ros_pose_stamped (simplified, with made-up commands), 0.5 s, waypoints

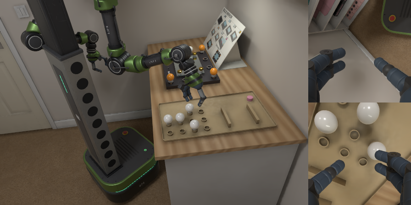R 212 -580 916, 2 1 -100, 2 100 1, 48, tips 0 -33 145, 12 32 147, -12 32 147. L 163 219 842, 39 0 -92, -92 0 -39, 46, tips 0 32 145, 12 -31 147, -12 -30 147. Base. Camera -439 -1171 1594, 46 65 -61, 75 -65 -12
right_pose: {position: {x: 0.2118, y: -0.5803, z: 0.9156}, orientation: {x: 0.011, y: 1.000, z: 0.006, w: 0.009}}
right_gripper: {position: 0.0478}
right_thumb: {thumb_x: 0.0000, thumb_y: -0.0329, thumb_z: 0.1455}
right_index: {index_x: 0.0115, index_y: 0.0323, index_z: 0.1469}
right_middle: {middle_x: -0.0115, middle_y: 0.0318, middle_z: 0.1470}
left_pose: {position: {x: 0.1634, y: 0.2195, z: 0.8419}, orientation: {x: -0.692, y: 0.694, z: -0.141, w: 0.141}}
left_gripper: {position: 0.0456}
left_thumb: {thumb_x: 0.0000, thumb_y: 0.0321, thumb_z: 0.1455}
left_index: {index_x: 0.0115, index_y: -0.0306, index_z: 0.1466}
left_middle: {middle_x: -0.0115, middle_y: -0.0305, middle_z: 0.1468}
base: {forward: 0.0000, left: 0.0000, turn_left: 0.000}

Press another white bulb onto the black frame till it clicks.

right_pose: {position: {x: 0.1481, y: -0.6420, z: 0.8903}, orientation: {x: 0.105, y: 0.994, z: 0.002, w: 0.004}}
right_gripper: {position: 0.0482}
right_thumb: {thumb_x: 0.0000, thumb_y: -0.0331, thumb_z: 0.1455}
right_index: {index_x: 0.0115, index_y: 0.0321, index_z: 0.1472}
right_middle: {middle_x: -0.0115, middle_y: 0.0322, middle_z: 0.1471}
left_pose: {position: {x: 0.1634, y: 0.2193, z: 0.8420}, orientation: {x: -0.692, y: 0.694, z: -0.141, w: 0.141}}
left_gripper: {position: 0.0457}
left_thumb: {thumb_x: 0.0000, thumb_y: 0.0328, thumb_z: 0.1459}
left_middle: {middle_x: -0.0115, middle_y: -0.0309, middle_z: 0.1465}
base: {forward: 0.0002, left: 0.0000, turn_left: 0.000}
